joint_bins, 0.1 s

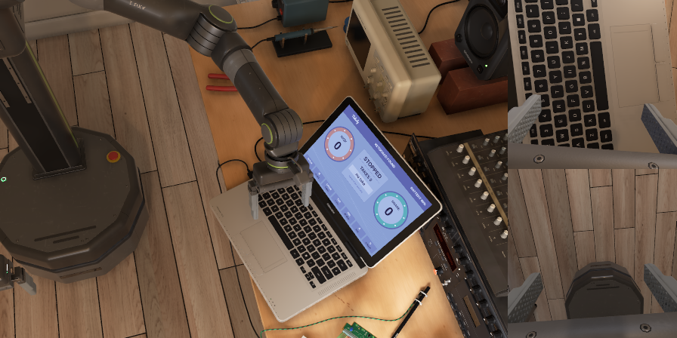R joints 56 -18 62 -6 -115 24, 599 29 161, 0 0 -100, 0 -100 0, 110. L joints 10 57 72 65 -71 -9, 505 598 62, 35 -7 -93, 7 -99 10, 109. Torso joints 691. Camera 998 396 1124, -49 14 -86, 25 97 1

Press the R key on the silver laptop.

128 128 128 128 128 128 255 135 124 125 120 118 137 253 128
